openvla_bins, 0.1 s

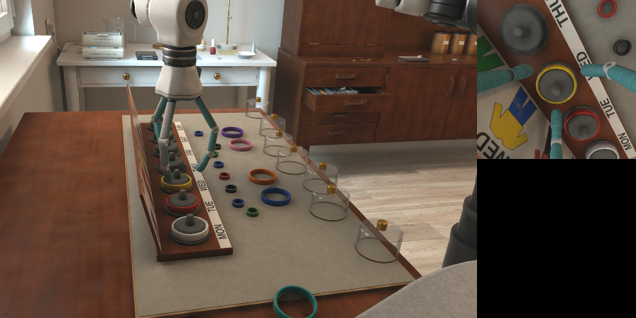R -118 16 892, -6 92 40, 70 32 -64, 70, tips 0 -41 199, 36 21 199, -36 21 199. Base. Camera 438, 6 -92 -40

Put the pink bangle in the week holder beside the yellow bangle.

136 118 140 128 124 126 103 128 128 128 128 128 128 128 128 128 128 128 128
